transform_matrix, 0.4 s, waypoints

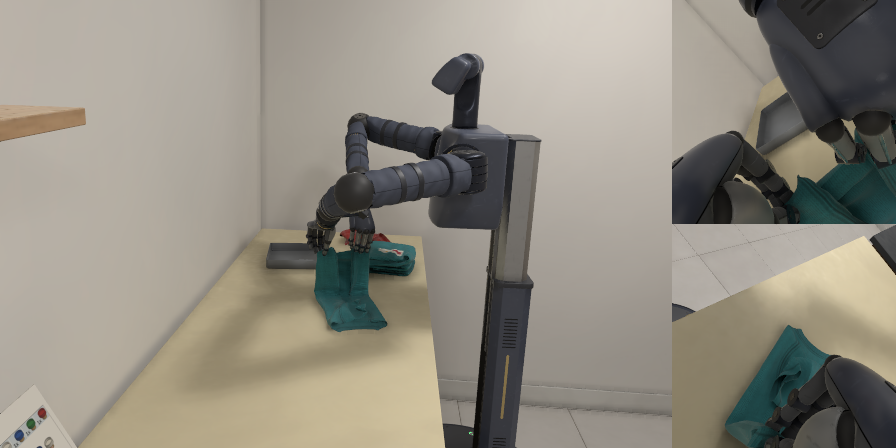R 320 -59 163, 6 -22 -97, -24 94 -23, 0, tips 14 33 125, 22 48 125, 2 49 127, -13 47 122, -28 49 109. L 442 -26 163, 7 -22 -97, -25 94 -23, 0, tips 13 -40 125, 16 -55 126, 4 -55 126, -13 -47 122, -27 -49 109. Base. Camera 310 1872 726, 5 -97 -24, -100 -6 3
right matrix: -0.969 -0.242 0.056 0.320 -0.249 0.942 -0.224 -0.059 0.001 -0.231 -0.973 0.163; gripper: 0.000; thumb: 0.014 0.033 0.125; index: 0.022 0.048 0.125; middle: 0.002 0.049 0.127; ring: -0.013 0.047 0.122; little: -0.028 0.049 0.109
left matrix: -0.967 -0.245 0.066 0.442 -0.254 0.941 -0.225 -0.026 -0.007 -0.234 -0.972 0.163; gripper: 0.000; thumb: 0.013 -0.040 0.125; index: 0.016 -0.055 0.126; middle: 0.004 -0.055 0.126; ring: -0.013 -0.047 0.122; little: -0.027 -0.049 0.109
base: 0.000 0.000 0.000

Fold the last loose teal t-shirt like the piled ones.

right matrix: -0.968 -0.242 0.068 0.309 -0.251 0.934 -0.255 -0.025 -0.002 -0.264 -0.965 0.169; thumb: 0.019 0.066 0.110; index: 0.019 0.032 0.117; middle: 0.005 0.038 0.121; little: -0.028 0.050 0.109
left matrix: -0.968 -0.242 0.067 0.432 -0.251 0.933 -0.257 0.005 0.000 -0.265 -0.964 0.169; thumb: 0.019 -0.072 0.109; index: 0.020 -0.037 0.118; middle: 0.004 -0.044 0.121
